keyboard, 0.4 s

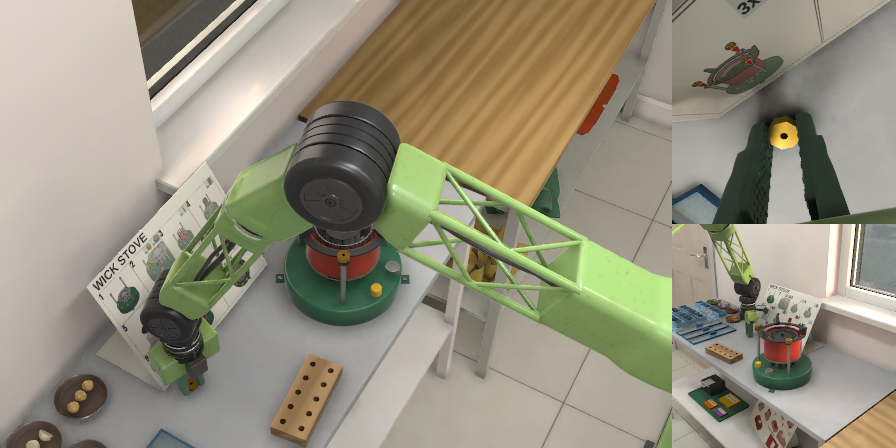R -247 1448 887, 0 100 0, 77 0 64, 21. Base. Camera 1445, 0 75 66, 100 0 0

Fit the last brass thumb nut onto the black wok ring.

> d1 r8 w1 q2 x11
